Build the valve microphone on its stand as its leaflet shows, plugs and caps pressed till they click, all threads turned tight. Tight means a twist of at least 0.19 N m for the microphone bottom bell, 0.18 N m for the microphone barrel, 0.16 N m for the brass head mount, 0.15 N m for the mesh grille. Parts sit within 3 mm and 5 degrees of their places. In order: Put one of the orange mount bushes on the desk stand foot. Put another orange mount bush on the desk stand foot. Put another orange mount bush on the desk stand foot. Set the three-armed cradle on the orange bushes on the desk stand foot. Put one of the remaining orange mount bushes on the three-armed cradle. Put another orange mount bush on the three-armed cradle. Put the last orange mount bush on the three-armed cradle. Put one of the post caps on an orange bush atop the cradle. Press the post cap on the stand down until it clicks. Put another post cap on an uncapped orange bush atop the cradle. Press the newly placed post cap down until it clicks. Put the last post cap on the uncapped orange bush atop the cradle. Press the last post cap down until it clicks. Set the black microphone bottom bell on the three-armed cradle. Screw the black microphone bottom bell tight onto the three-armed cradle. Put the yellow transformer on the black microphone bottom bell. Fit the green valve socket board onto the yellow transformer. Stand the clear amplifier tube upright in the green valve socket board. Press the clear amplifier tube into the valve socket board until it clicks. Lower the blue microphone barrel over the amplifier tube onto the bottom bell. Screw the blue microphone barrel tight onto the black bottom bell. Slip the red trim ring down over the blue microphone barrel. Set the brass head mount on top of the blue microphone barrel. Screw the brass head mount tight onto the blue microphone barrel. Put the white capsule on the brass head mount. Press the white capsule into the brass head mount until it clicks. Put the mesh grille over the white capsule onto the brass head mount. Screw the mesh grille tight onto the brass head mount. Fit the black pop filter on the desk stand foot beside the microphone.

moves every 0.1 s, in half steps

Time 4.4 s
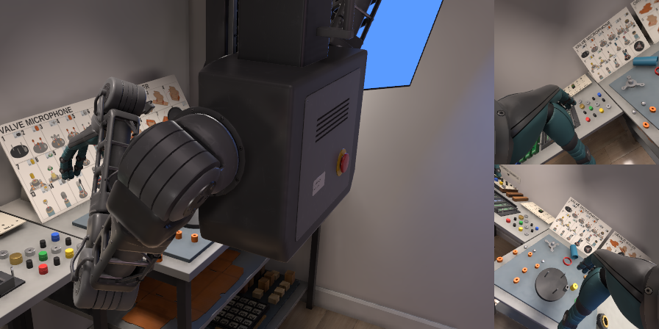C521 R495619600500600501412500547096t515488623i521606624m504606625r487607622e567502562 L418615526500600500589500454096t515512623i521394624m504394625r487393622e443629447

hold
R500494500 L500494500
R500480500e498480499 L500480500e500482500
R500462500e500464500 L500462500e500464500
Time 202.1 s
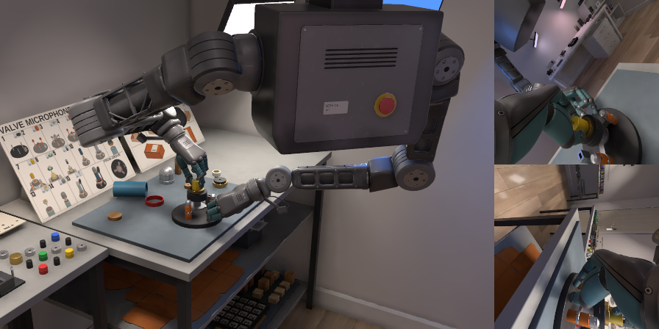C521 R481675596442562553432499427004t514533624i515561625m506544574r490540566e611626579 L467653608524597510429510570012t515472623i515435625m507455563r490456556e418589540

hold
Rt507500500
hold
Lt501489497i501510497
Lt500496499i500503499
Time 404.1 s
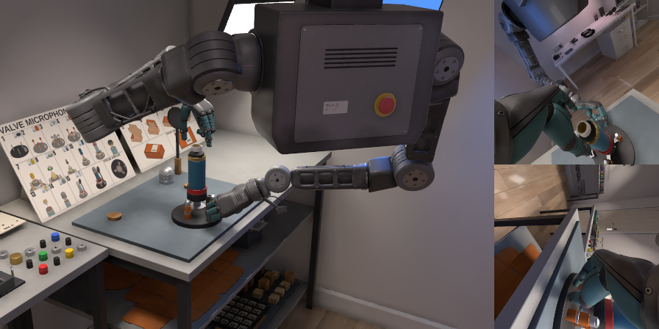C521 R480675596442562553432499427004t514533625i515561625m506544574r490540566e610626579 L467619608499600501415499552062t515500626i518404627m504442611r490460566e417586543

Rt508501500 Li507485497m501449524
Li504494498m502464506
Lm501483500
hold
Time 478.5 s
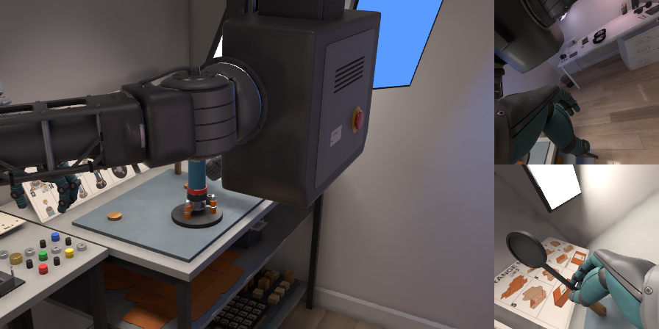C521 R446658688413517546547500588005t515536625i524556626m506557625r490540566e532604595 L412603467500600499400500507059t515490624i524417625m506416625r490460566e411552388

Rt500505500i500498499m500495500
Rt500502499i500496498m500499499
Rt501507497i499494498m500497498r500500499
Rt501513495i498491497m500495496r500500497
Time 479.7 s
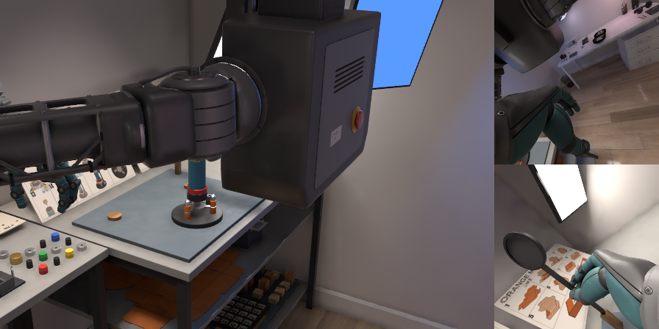C521 R447640686413517546547500588001t515538624i524553626m507555625r490540559e547597601 L412603467500600500400500507059t515490624i524417625m506416625r490460566e411552388

R559468441
R568498428500502500500r500501498
R571514421
R570514420
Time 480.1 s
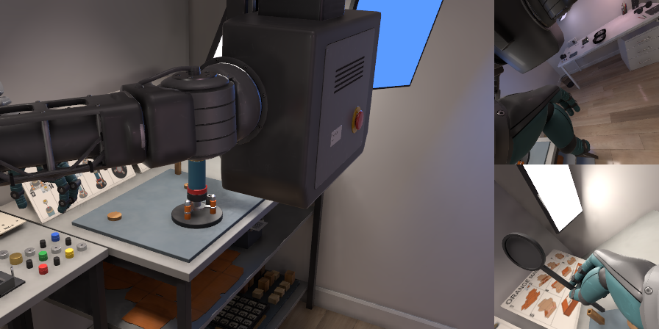C521 R460637673414518548549500587001t515538624i524553626m507555625r490542556e563589603 L412603467500600500400500507059t515490624i524417625m506416625r490460566e411553388

R563512415502502501500
R555512409
R542510400499502502500
R532506397499502502500
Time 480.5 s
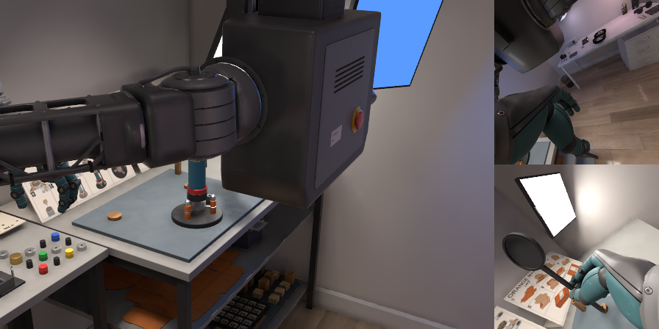C521 R471639654415518549550500587001t515538624i524553626m507555626r490542556e572583603 L412603467500600499400500507059t515490624i524417625m506416625r490460566e411552388

R521504395
R514504392502502501500
R510508394
R511514399500502500500
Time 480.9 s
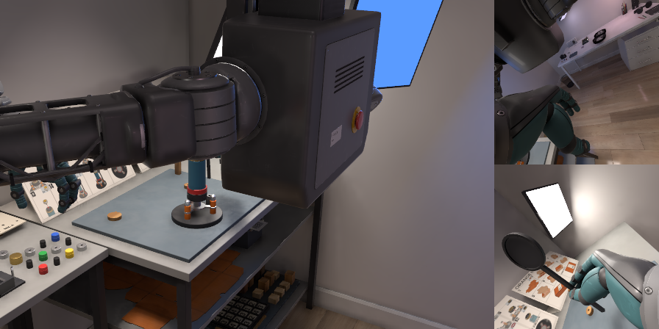C521 R475640633415518550551500586001t515538624i524553626m507555626r490542556e575585600 L412603467500600499400500507059t515490624i524417625m506416625r490460566e411552388

R513524423500502500500
R512528449
R507522476
hold
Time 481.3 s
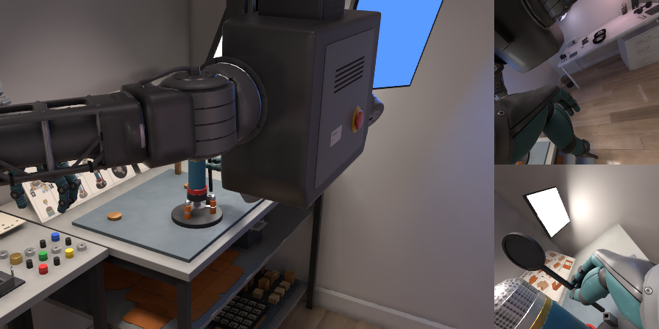C521 R477645621416518551552500586001t515538624i524553626m507555626r490542556e575591596 L412603467500600499400500507059t515490624i524417625m506416625r490460566e411552388

hold
hold
R500500500
Rt503515494m499493496r500501500
hold
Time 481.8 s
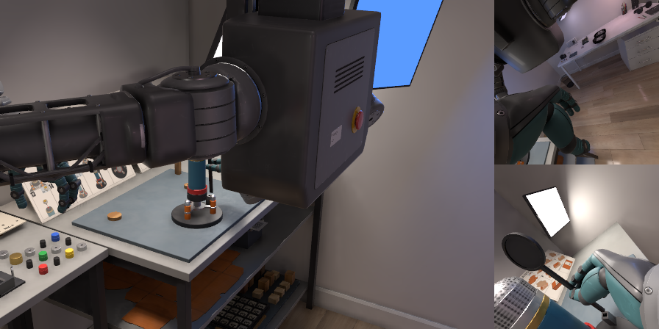C521 R477645621416518551552500586001t515538624i524553626m507555625r490542556e575591596 L412603467500600499400500507059t515490624i524417625m506416625r490460566e411552388

hold
R497500498499504502500
R494502498499508502500
R492502497500510500500
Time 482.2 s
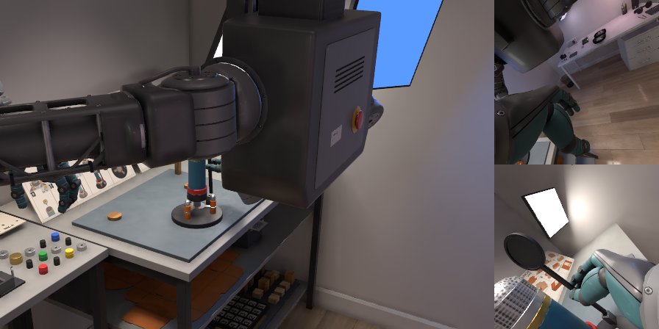C521 R477645621417517553554501584001t515538624i524553626m506554625r490543556e575593595 L412603467500600499400500507059t515490624i524417625m506416625r490460566e411552388

R492502497501510498500
hold
hold
hold
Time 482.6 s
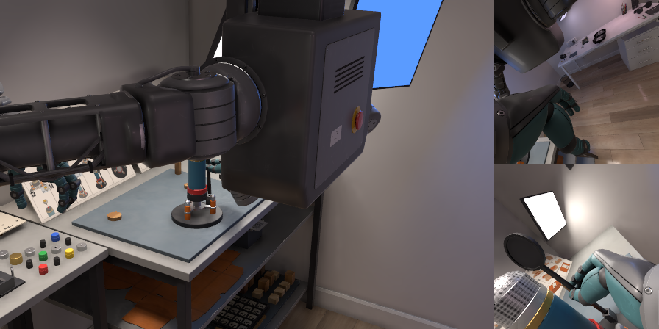C521 R476645620420518557558500582001t515538624i524553626m506554625r490543556e573596594 L412603467500600499400500507059t515490624i524417625m506416625r490460566e411552388

hold
hold
R500506503500502503500
R503510507502502504500
R502510504502502504500
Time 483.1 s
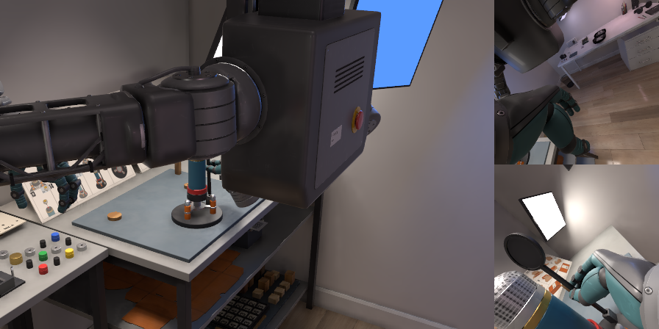C521 R476646621420516557558501581001t515538624i524553626m506554625r490543556e573597593 L412603467500600499400500507059t515490624i524417625m506416625r490460566e411552388

hold
R500504500
R499506502
R500508500
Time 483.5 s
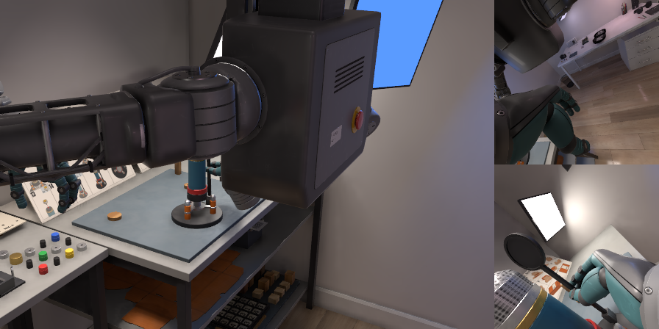C521 R476647621420515558559501581001t515538624i524553626m506554625r490543556e573598593 L412603467500600499400500507059t515490624i524417625m506416625r490460566e411552388

R500506500
R500504500
hold
Rt503514495i498491496m499494497
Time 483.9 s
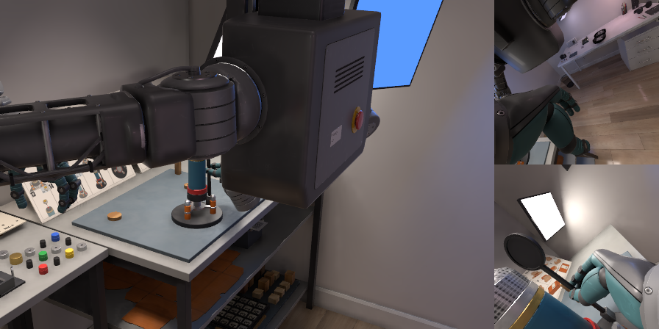C521 R476648621420515558559501581001t515538624i524553626m506554625r490543556e573598593 L412603467500600499400500507059t515490624i524417625m506416625r490460566e411552388

hold
Rt504518494i497490496m499493497
R503500500t505527488i496485494m499489494
R507502500t505530486i496483493m500487493
